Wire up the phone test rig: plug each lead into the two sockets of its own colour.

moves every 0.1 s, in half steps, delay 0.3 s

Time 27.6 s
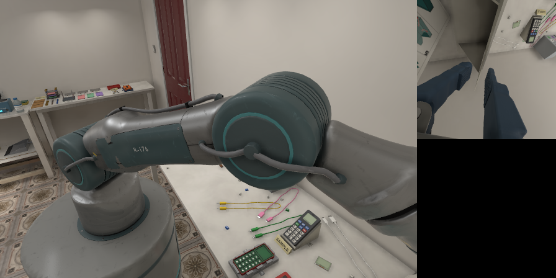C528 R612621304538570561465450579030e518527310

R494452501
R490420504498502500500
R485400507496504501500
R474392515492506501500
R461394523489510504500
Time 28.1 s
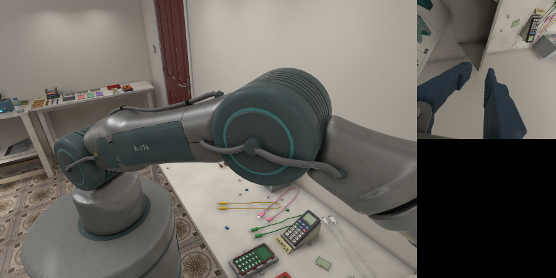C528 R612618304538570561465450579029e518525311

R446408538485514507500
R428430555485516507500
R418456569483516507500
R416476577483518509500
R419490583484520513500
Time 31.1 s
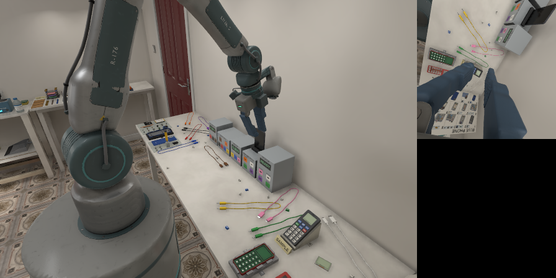C528 R545592439527596512578471556026e469469386

R469512603509516494500
R471512590508512497500
R474510571
R477510555504502499500
R484506535
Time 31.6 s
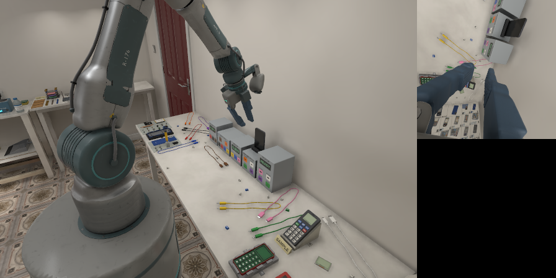C528 R539596467534593515584463540026e470475401

R491500516
hold
hold
hold
hold
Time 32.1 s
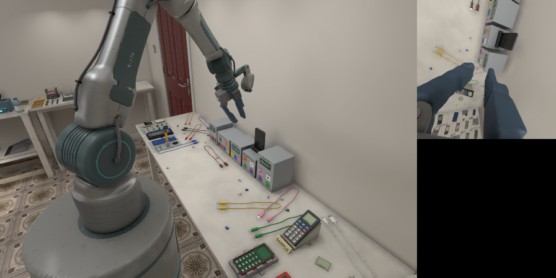C528 R535598481535592516585461536026e470479409

hold
R501498494
hold
R501498494
hold
hold
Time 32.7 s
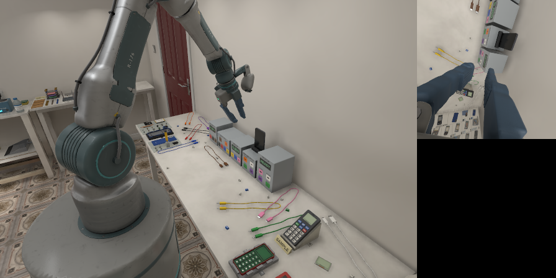C528 R535598480535592516585461536026e470478409

hold
B500505500
B499517500
B498532500
B498545500
B498555500
B497563500
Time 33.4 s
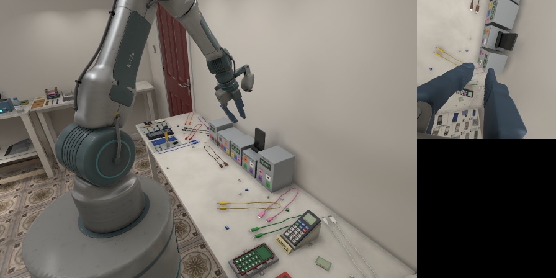C528 R534598481535592516585461536026e468478411

B497567500
B497566501
B497561501
B497554501
B498543500
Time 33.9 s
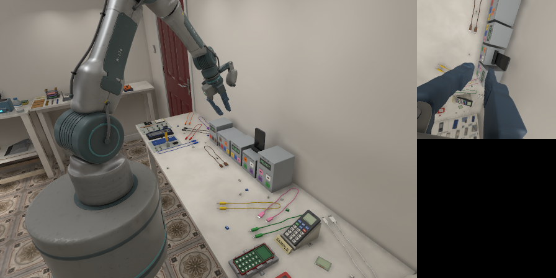C528 R519598506535592516585461536026e454478434

B499530500
B499514500
hold
hold
hold
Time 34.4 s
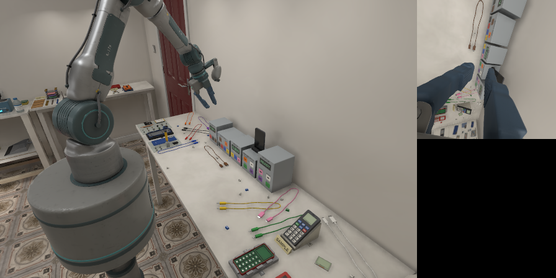C528 R506598527535592516585461537026e441478455

hold
hold
hold
hold
hold
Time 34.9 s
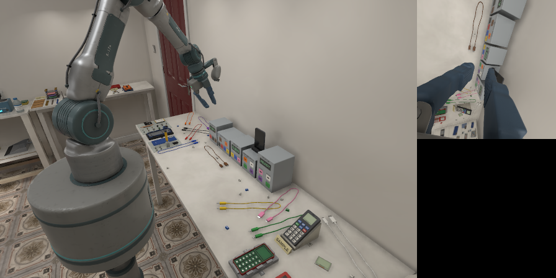C528 R506598528535592516585461537026e440478456

R498500498
R498508498e503514504
R498518498e503524504
R499528496e502536502
R499536496e502542502
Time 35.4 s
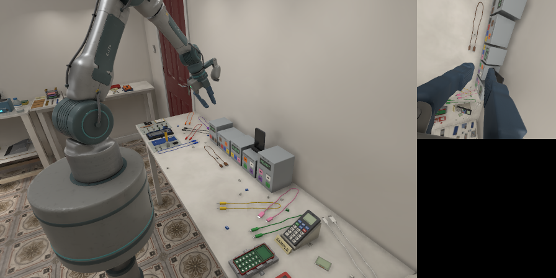C528 R505598528535592516585461537026e440478456

R499544496e505548503
R499552496e505550507
R499550496e505550507
R499548496e505550505
R499542496e502548502
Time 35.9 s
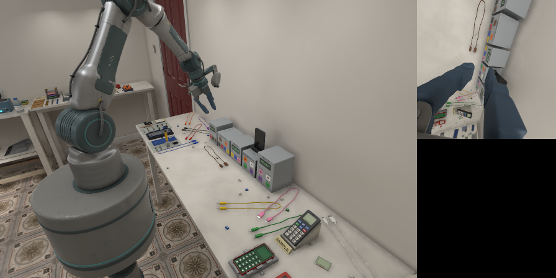C528 R505607528535592516585461537026e440487457

R499542496e502548502
R499542496e502548502
R498542498e503548504
R498540498e503548504
R500542498e503548504
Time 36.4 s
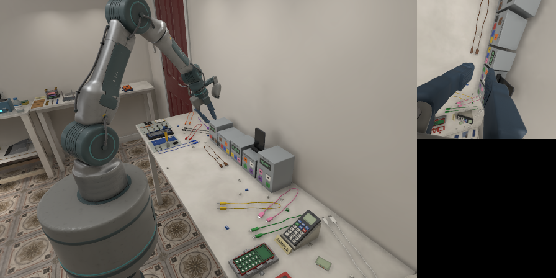C528 R505620528535592516585461537026e441499457

R499542496e502548502
R499544496e503548504
R497540496e502546502
R499538496e502546502
R500540498e502548502
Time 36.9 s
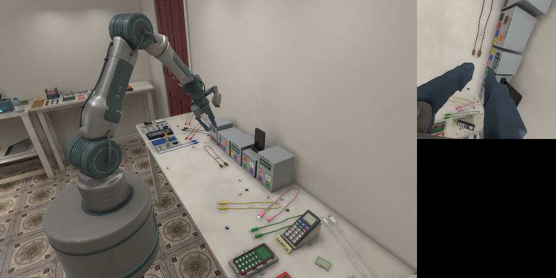C528 R505631528535592516585461537026e441510457

R500544498e503550504
R498544498e503550504
R497542496e502548502
R499544496e502548502
R499544496e503550504
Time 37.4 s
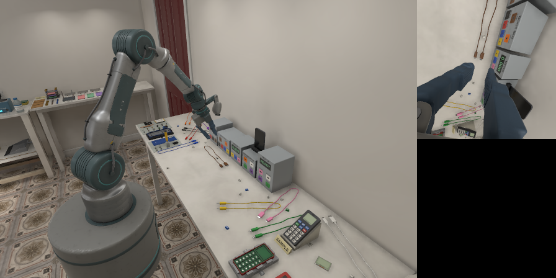C528 R506641528535592516585461537026e441521457

R500544498e503550504
R500542498e502548502
R499542496e503548504
R499542496e502546502
R499538496e500546502
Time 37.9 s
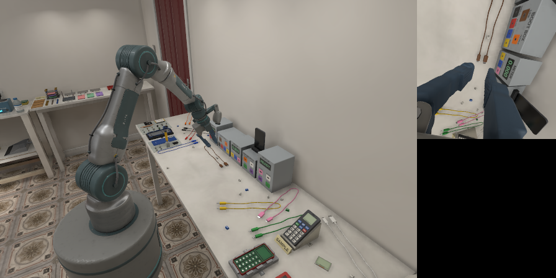C528 R505653528535592516585461537026e441533457

R500530498e500544498
R500518498e500532498
R498508498e500518500
hold
hold
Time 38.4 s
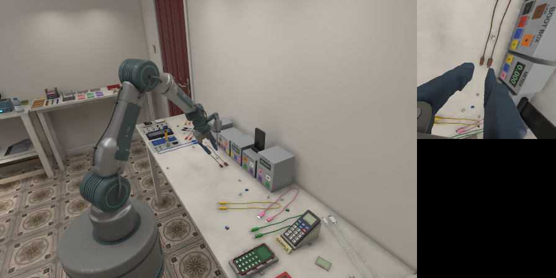C528 R505664528535592516585461537026e441544457

hold
R509524505
R520550511
R527570516
R525568514
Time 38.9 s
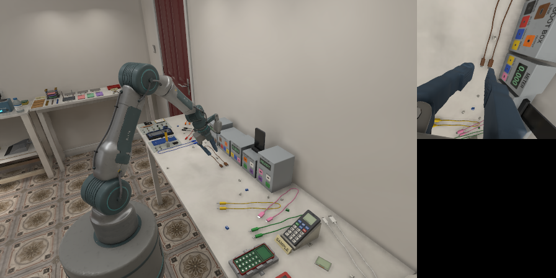C528 R505666528535592516585461537026e440546456

R518558509
R515544506
R508524501
hold
hold
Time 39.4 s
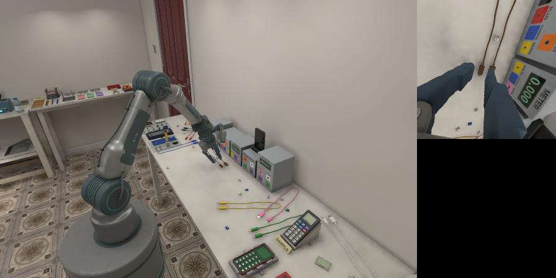C528 R511682532535592516585462537026e448555465

R500496498500498500500
R500498498
hold
hold
R504516499500502500488
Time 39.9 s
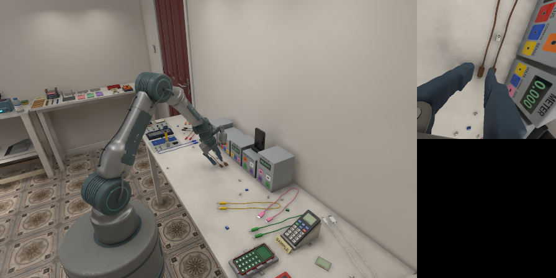C528 R512684532535592516584462537026e449557467

R510532500
R513538502
R510526500
R504518499
R504514497
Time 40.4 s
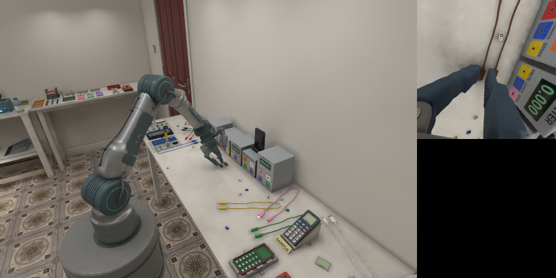C528 R513689532535592516585462537014e451559468

R502518498
R502522498
R502524498
hold
hold
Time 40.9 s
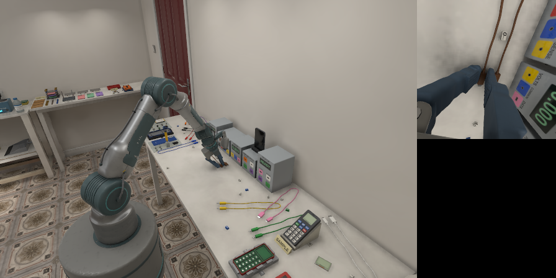C528 R514692532535592516585462537013e453563471

R504522499502500498496
hold
hold
hold
R504520499502500502500
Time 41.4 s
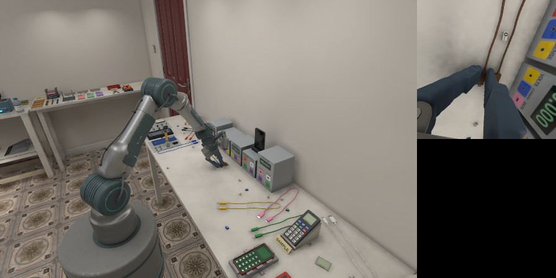C528 R514693532534593515585463537012e453563471

hold
R504518499
R504506499
R504490499
R504474499
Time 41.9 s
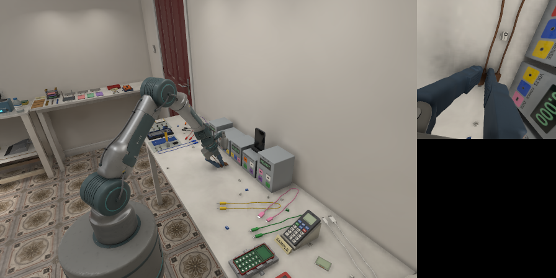C528 R514693532536592515585461536010e453563471

R499458496
R497464494
R497482496
hold
hold
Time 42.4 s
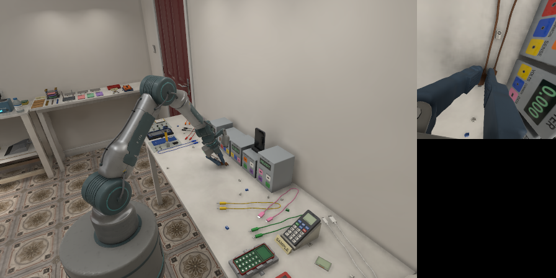C528 R515689533535592516585462536010e452561469

hold
R497468505
R494436515
R489404532
R484394547
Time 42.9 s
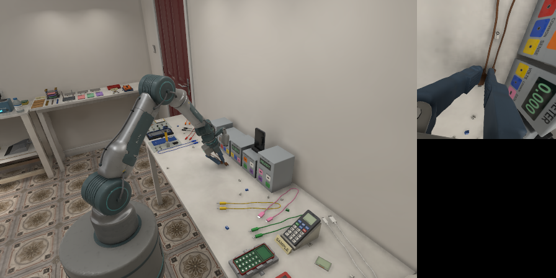C528 R515687532535592516585462536010e452560468

R479392568
R475394581
R472398588
R473398590
R473398590506500497500
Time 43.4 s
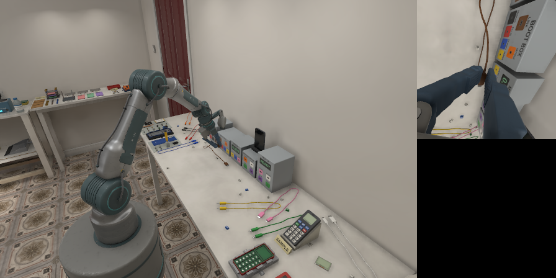C528 R511664544535592516585462536010e445554466

R473398590509500494500
R473398590511500494500
R473396592513500494500
R476394587515500493500
R480390572515500493500
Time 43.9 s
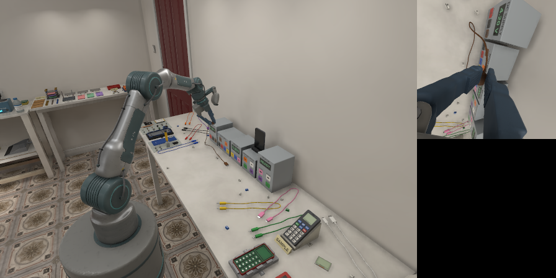C528 R504638568537591519584459535010e440556472

R493384528515498491500
R510382476515498491500
R524388427513500492500
R532402401511500492500
R535416395509498490500
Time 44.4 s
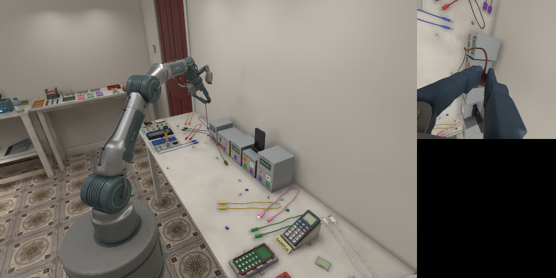C528 R501612584542586529581450530010e436561478

R536420390506494489500
R534420391504488487500
R531422387502480486500
R525430382500474486500
R517442375495470485500
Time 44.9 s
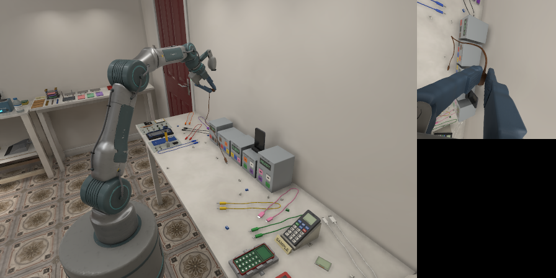C528 R509589560548580537576441528010e432543455

R508458369493468485500
R499472364491466485500
R495482365487464486500
R492486368485464484500
R492488371485464484500
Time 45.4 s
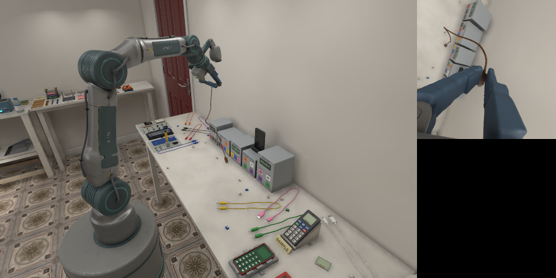C528 R513575530547574547559433546010e423532428

R491490376485464486500
R491492388486468488500
R492494406486472490500
R493496434489480494500
R495498458491486495500
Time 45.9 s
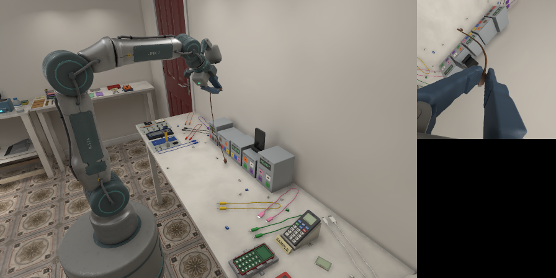C528 R511572497541574553532434568010e409529409

R497498480
hold
hold
hold
hold
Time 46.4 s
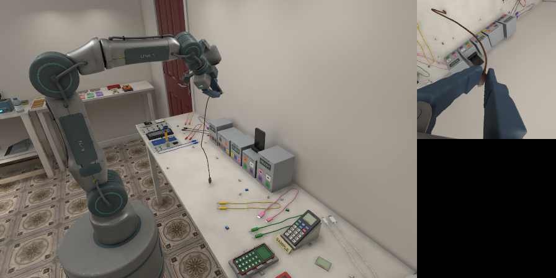C528 R510572485537576554519437575010e402529406

hold
R498498500
hold
hold
hold
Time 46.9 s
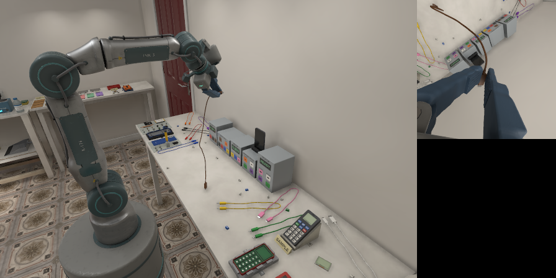C528 R510572485537576553519437575010e402529406

R506496525498492502500
R515494552497484505500
R525494575495476505500
R528494580495470505500
R526496579495466505500
R523506573495466505500
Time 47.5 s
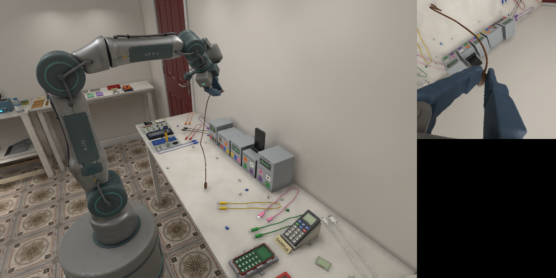C528 R511571488535576554517438576010e408529409

R514526560495466505500
R504544548496466503500
R486558523496466503500
R467564497494466503500
R454566479492466503500
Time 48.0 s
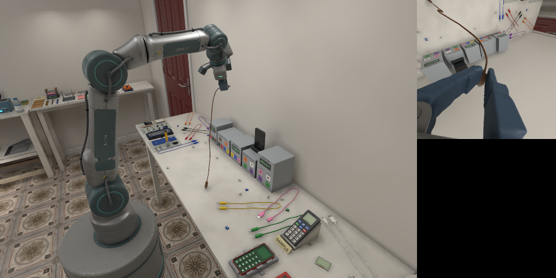C528 R518573509514582556497444583010e429532422

R447568473492466503500
R437572466492468503500
R429572461492470501500
R424572456492478501500
R424572456492488501500
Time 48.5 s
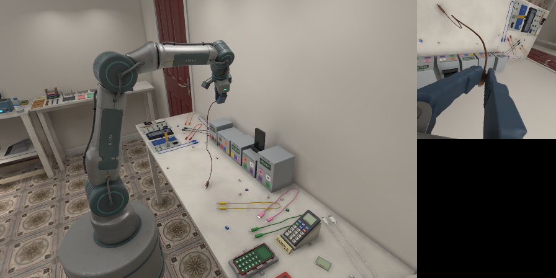C528 R511590509496585553474448581010e433533425

R424574456490496504500
R427576454490498502500
R439580450490496502500
R452586447492496501500
R468592445492498501500
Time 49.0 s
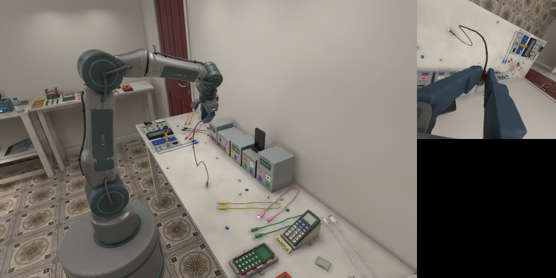C528 R493609500486588546462452579010e424530419

R478594441490498502500
R484594440490498502500
R490594443490498502500
R503598449492498501500
R519598458494498501500
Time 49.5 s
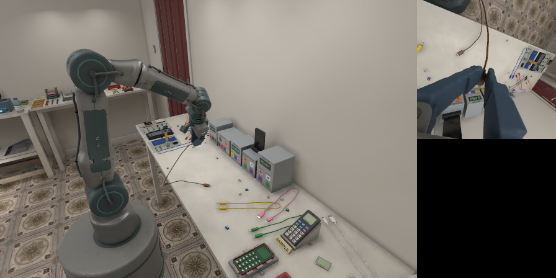C528 R482631487484590540461457581010e420529416

R542594473
R561588488
R572584496
R575580501
R574576508
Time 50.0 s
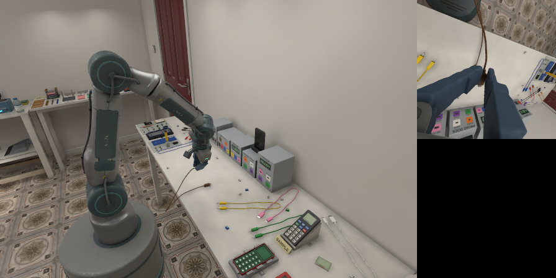C528 R484656475482592535460461583010e433532422

R574570516
R567562523
R559550526
R547538524
R536528520
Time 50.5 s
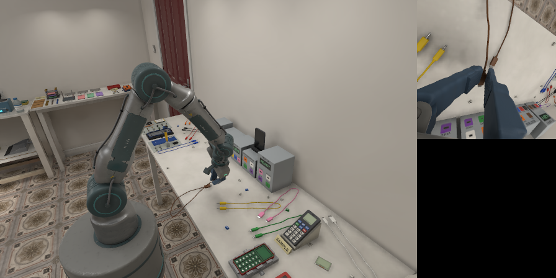C528 R503677476481592535460461583010e459544430

R518528511
R507532503
R498528500
R498520500
R498508500
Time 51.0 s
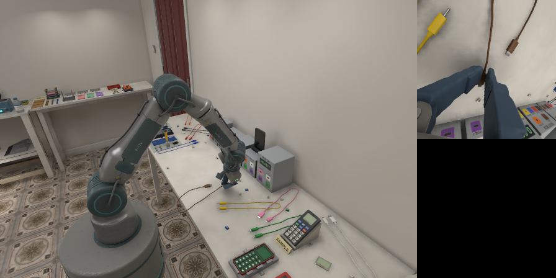C528 R514687482482592534460461583010e470554436

hold
hold
hold
hold
R498498498500500500513
hold
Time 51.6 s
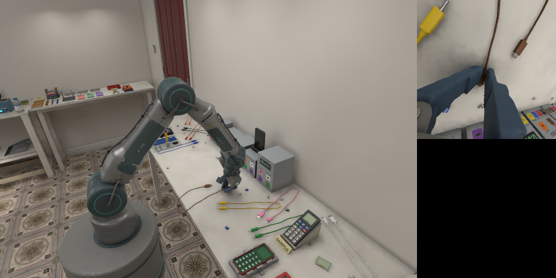C528 R515692482482592535460461583010e473557437

hold
hold
hold
hold
R499504496
R499502496
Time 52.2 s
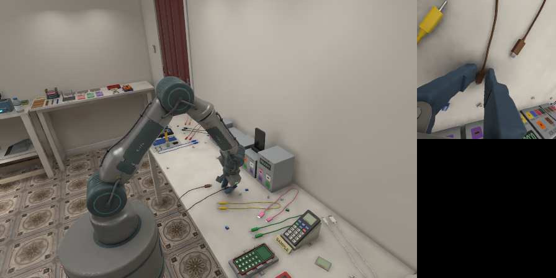C528 R514691482482592535459461583021e472556437

R499496496
R499488492
R500476488
R500464486
R493458495
R479452510
R466454536
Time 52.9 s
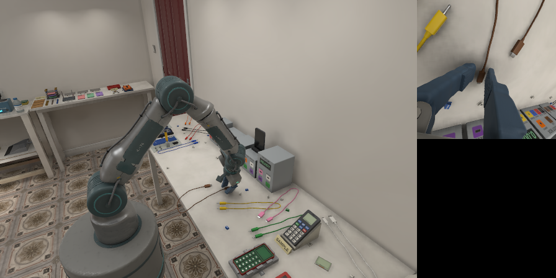C528 R515690481482592535460461583023e471555436

R458462566
R459474590
R459484602
R461490606500500500500
R461492606
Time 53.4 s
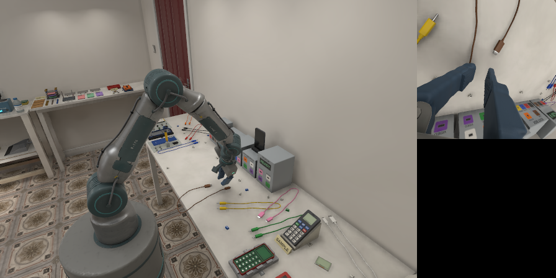C528 R509679487482592535460461583023e463549436

R463494606
R463496606
R464496608
R464496608
R464494608
